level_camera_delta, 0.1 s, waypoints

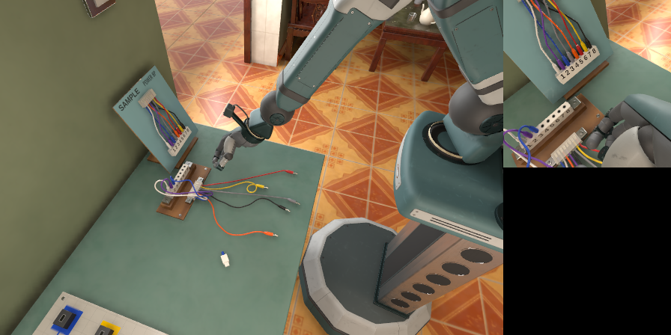R -92 587 469, -55 62 -56, -22 54 81, 12, tips 17 28 107, 17 66 108, 6 43 74. Base. Camera 704, 1 78 62, 100 -1 0

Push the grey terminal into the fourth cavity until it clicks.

R525501494492509484501t500500500i500500500m500500500 B500500500
